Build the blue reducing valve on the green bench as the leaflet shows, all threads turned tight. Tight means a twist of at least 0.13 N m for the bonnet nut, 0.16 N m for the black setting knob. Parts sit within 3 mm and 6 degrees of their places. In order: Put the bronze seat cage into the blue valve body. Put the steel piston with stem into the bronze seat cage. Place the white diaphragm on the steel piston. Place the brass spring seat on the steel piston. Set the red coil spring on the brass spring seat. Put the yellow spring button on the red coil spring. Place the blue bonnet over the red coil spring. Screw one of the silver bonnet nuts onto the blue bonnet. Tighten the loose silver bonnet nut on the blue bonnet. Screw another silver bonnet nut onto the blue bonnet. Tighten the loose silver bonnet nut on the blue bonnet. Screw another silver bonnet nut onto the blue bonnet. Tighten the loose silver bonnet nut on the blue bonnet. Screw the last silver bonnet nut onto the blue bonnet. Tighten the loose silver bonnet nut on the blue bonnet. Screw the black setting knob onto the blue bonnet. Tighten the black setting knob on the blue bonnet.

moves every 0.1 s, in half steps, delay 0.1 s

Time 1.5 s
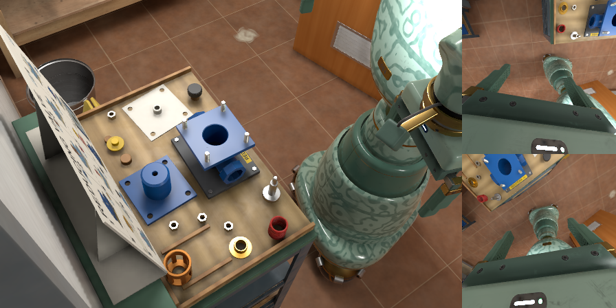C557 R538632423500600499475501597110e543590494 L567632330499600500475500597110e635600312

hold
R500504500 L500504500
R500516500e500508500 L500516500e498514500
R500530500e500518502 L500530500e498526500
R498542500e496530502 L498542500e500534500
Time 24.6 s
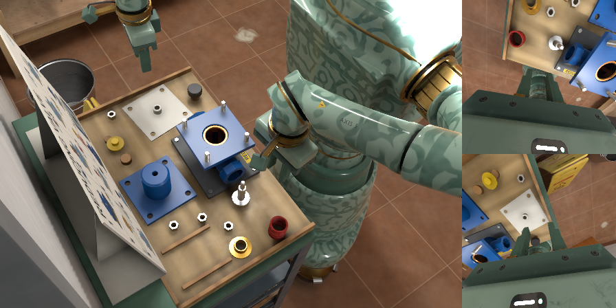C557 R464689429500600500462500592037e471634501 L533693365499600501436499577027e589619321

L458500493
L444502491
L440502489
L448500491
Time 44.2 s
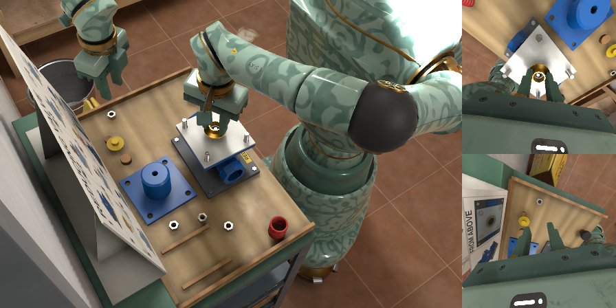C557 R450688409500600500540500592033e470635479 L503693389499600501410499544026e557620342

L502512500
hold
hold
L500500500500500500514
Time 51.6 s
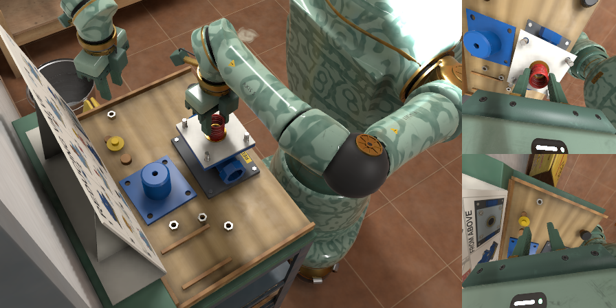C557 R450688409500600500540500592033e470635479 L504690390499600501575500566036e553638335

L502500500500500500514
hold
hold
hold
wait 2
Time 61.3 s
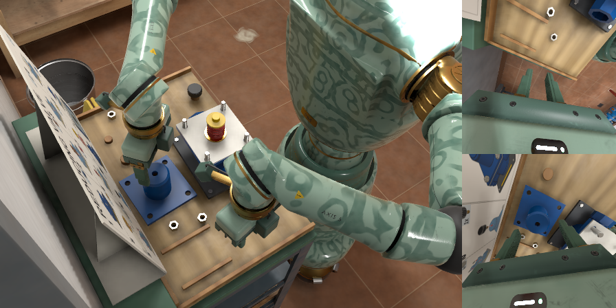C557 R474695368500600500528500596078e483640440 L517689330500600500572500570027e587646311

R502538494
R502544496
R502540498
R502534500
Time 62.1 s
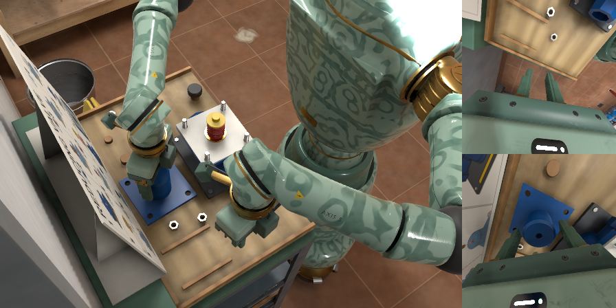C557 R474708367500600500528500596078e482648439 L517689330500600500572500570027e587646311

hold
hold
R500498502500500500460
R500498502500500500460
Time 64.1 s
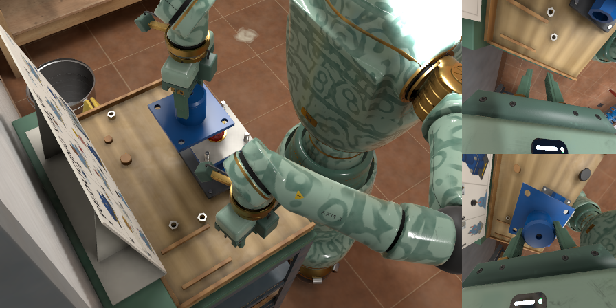C557 R496665387500600499535501594058e481622458 L517689330500600500572500570027e587646311

R527508525e490506516
R512508510500502498500e494506506
Re498502502
R502492502
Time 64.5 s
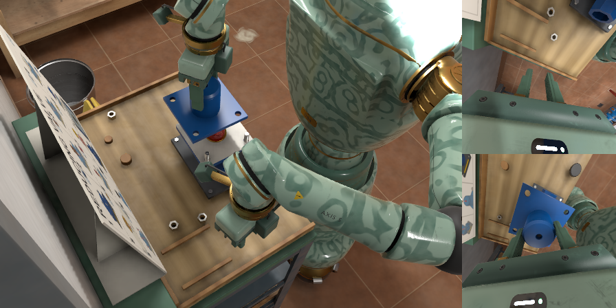C557 R499667390500600499536501593058e480623460 L517689330500600500572500570027e587646311

hold
hold
hold
R522502495
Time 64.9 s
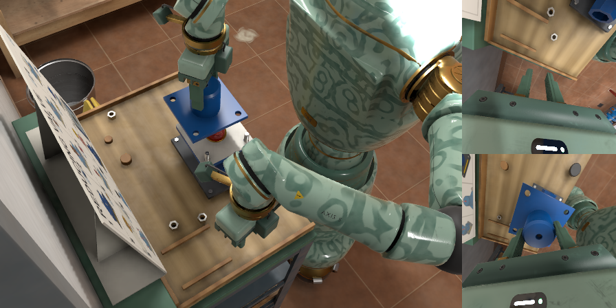C557 R499667390500600499536501593058e480623460 L517689330500600500572500570027e587646311

R538510489
R530524491502500500500
R512532496
R502534502
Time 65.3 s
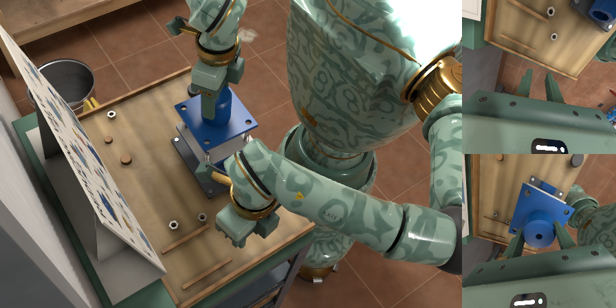C557 R505674388500600500537500593058e479626456 L517689330500600500572500570027e587646311

R502526504
R504514502
R504506502
R502510502
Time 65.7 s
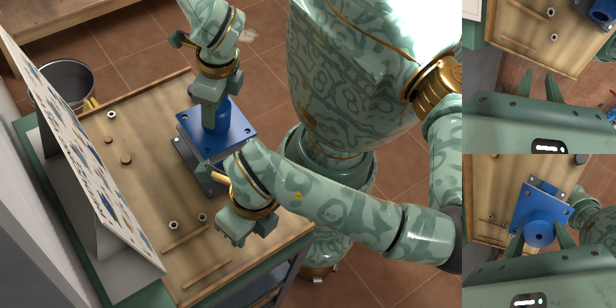C557 R505679388501600500536500593058e478629456 L517689330500600500572500570027e587646311

R500516502
R502520502
R502520502
R502510502 L502498502
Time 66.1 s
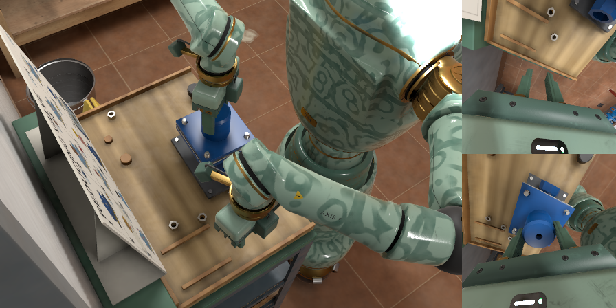C557 R504685388500600499537500593058e477633455 L517689330500600500572500570027e587646311

hold
R502496502
hold
R502502502502500500517
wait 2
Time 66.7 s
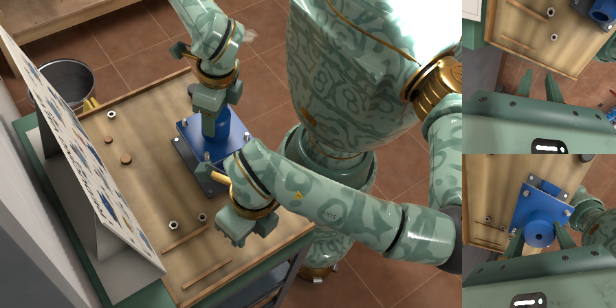C557 R505685388500600500537500593075e477633455 L517689330500600500572500570027e587646311

hold
R500494502 L498500502
R502468502 L480512512
R498442502 L457526523
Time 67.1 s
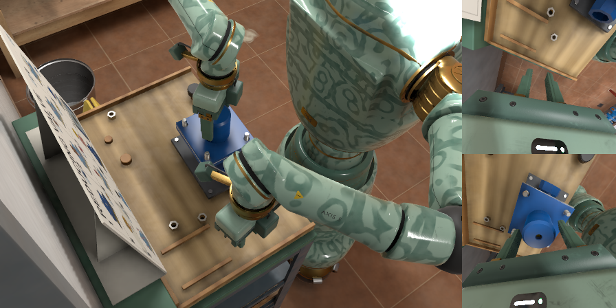C557 R505683388500600500537500593075e477631455 L515690331500600500572500570027e585647312

R482444512 L439534531500500502500
R463460523500502500460 L431540536
R439484537500502500460 L427544538
R421506548500504500460 L425544538
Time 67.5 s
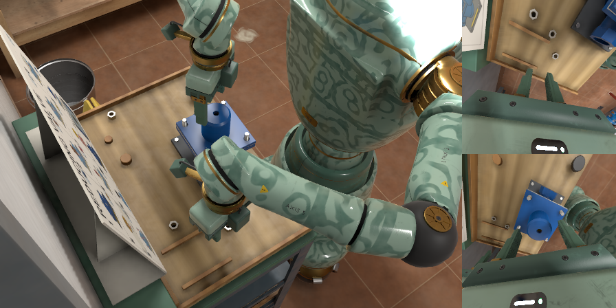C557 R499674392500600500537500593052e477627462 L503698338500600500571500570027e570651317

R413516554500504500490 L425544536
R411518556500504500500 L429542536500500502500
R413516554500504502500 L443534529
R413516554502504502500 L459524521
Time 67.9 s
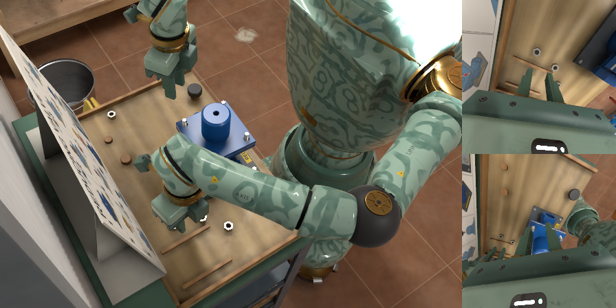C557 R477678405500600499540500592027e472630477 L486708346500600500571500570027e557657327

R413516554502504500500 L480512512
R413516554500504500500
R413514554500504502500
R413514554500504502500
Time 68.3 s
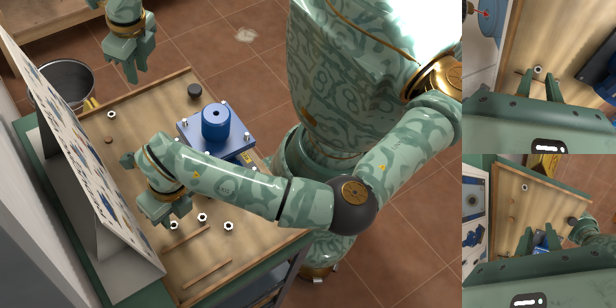C557 R459681415501600500543500590027e470632488 L483710348499600500571500570027e554658329

R419516550500504502500
R427518544502504502500
R453522529
R478524515
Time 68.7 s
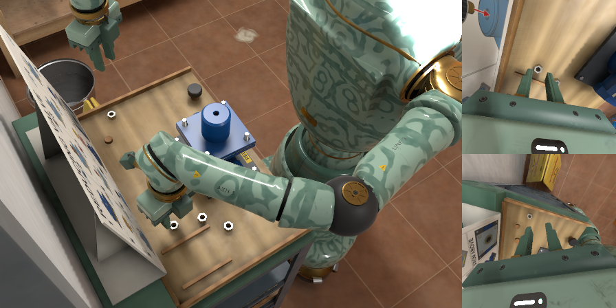C557 R442685426500600500545500589027e470635493 L483710348499600500571500570027e554658329

R492516506
hold
hold
hold
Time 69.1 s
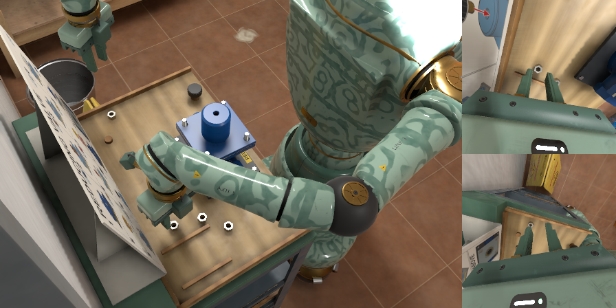C557 R440688427500600500545500589027e469636493 L483710348499600500571500570027e554658329

L498518500
L496536500
L498540500
L500530502
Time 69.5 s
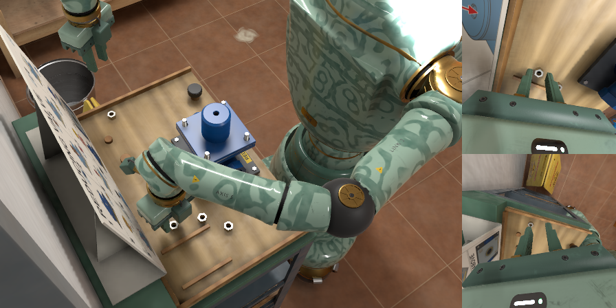C557 R440688427500600500545500589027e469636493 L483717348499600500571500570027e554662330

L502518502
L502506502500500500473
hold
L500500500
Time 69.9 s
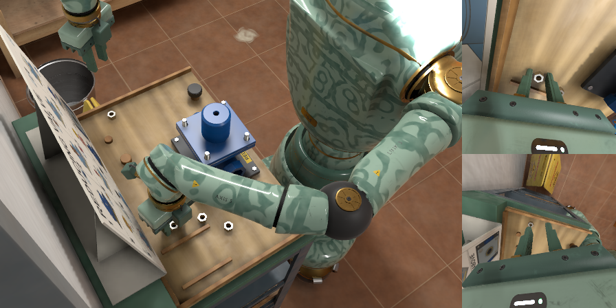C557 R440688427500600500545500589027e469636493 L483719348500600500571500570016e554664330

hold
L500496502500498500500
L502476510500488500500
L501454524500476502500
L503444546500454502500
